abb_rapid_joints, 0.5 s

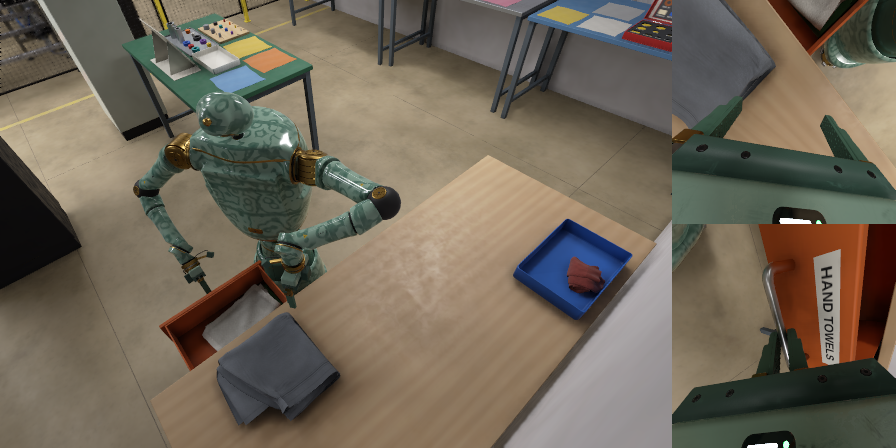R joints 13 54 -57 110 41 -25 -86, 350 -166 701, 41 58 -71, 41 58 70, 12. L joints 122 60 -126 132 109 -84 2, 382 263 941, 7 2 -100, -100 3 -7, 110. Torso joints 307. Base. Camera 948 606 1975, -62 -22 -75, -26 96 -6
T_ROB_R: MoveAbsJ [12.7,54.3,-57.2,110.1,41.4,-25.1,-86.2], vmax, fine, tool0;
T_ROB_R: g_MoveTo 11.7;
T_ROB_L: MoveAbsJ [122.4,60.5,-126.0,131.8,108.8,-84.0,1.6], vmax, fine, tool0;
T_ROB_L: g_MoveTo 110.0;
Set_torso [307.3];
Set_base [0.0,0.0,0.0];

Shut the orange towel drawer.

T_ROB_R: MoveAbsJ [17.3,45.2,-57.0,106.6,42.7,-33.1,-84.4], vmax, fine, tool0;
T_ROB_R: g_MoveTo 0.4;
T_ROB_L: MoveAbsJ [122.3,60.5,-126.0,131.7,108.9,-84.0,1.5], vmax, fine, tool0;
Set_base [0.0,0.1,0.0];
